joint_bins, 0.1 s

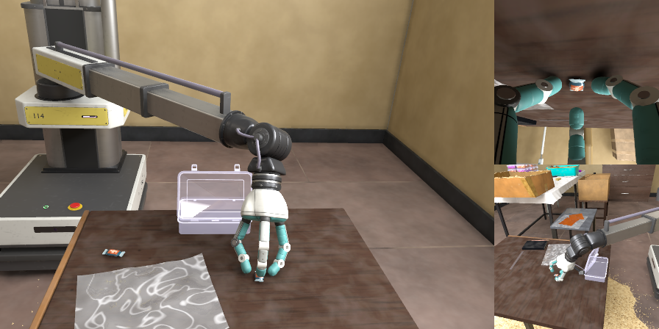R joints -41 253 258 -28 -69 -7, 909 595 22, 56 -10 -83, 52 81 25, 39, tips 0 -27 147, 23 14 146, -24 14 147. Torso joints 245. Camera 1548 472 529, -90 12 -41, 11 99 5

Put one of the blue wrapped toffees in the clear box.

128 128 128 128 128 128 71 128 128 128 128 128 128 128 128 128 131
